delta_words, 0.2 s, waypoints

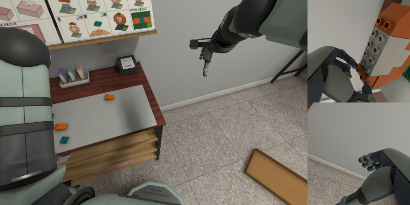R 184 294 400, 0 100 0, 14 0 99, 81, tips 13 -10 103, 18 89 104, 3 90 105, -11 90 102. L -546 466 253, 14 92 -37, 95 -2 31, 23, tips 13 -14 91, 13 -62 92, 5 -37 54, -9 -35 48. Base. Camera 1398, 0 79 61, 100 0 0

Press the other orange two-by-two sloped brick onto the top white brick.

R right 0 tipaway 0 L up 1 away 1 tipaway 3 tipleft 1 open 3t500501499i500497500m500500505r500501505 B500500500
